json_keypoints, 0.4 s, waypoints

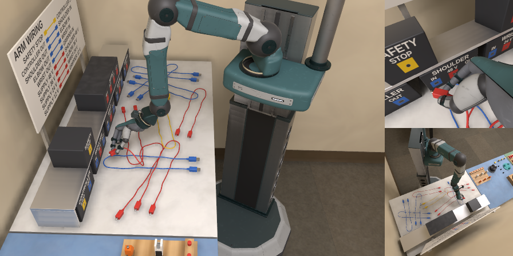R 417 -388 892, 76 -2 -65, -25 -93 -27, 3, tips 15 34 124, 17 58 125, 7 45 63. Base. Camera 1094 289 1814, -66 -35 -66, -48 88 1
{"arm": {"points": [325.6, -386.2, 969.7, 419.9, -377.9, 895.1, 414.3, -398.8, 889.1], "thumb": [15.3, 34.0, 123.6], "index": [16.7, 58.2, 125.1], "middle": [6.6, 44.9, 62.8]}, "base": [0.0, 0.0, 0.000]}

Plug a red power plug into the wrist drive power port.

{"arm": {"points": [234.6, -418.4, 965.9, 331.7, -431.9, 896.0, 321.9, -447.5, 888.2], "thumb": [20.4, 63.7, 109.8], "index": [21.7, 28.1, 109.3], "middle": [6.6, 44.9, 62.7]}}
